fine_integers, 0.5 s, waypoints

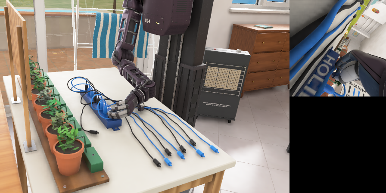R 437 128 46, 83 -49 -26, 51 86 1, 2, tips 13 32 104, 21 47 106, 5 47 105, -8 34 55, -18 33 50. Base. Camera 1025 857 536, -66 -63 -40, -72 69 9
43743,12838,4593,4906,17823,-3670,220,1286,3209,10407,2070,4688,10585,539,4689,10544,-797,3401,5501,-1786,3261,4963,0,0,0

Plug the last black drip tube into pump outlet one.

41952,13841,7170,5162,18001,-3188,1900,1286,2409,10407,1993,5593,10554,539,5489,10544,-797,3403,5514,-1772,3262,4950,15,9,3
